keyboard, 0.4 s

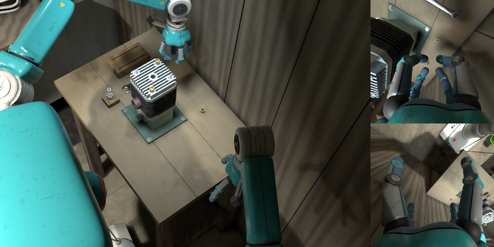R 170 1081 463, 0 100 0, -45 0 89, 126, tips 0 -73 123, 72 0 123, 0 72 123, -72 0 123. L 17 1226 954, -1 99 -12, -33 11 94, 25, tips 0 20 123, 20 0 123, 0 -19 123, -19 0 123. Base. Camera 1399, 3 86 50, 100 -4 0

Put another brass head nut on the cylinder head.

L> d1 f92 w1 k1 q21 j3
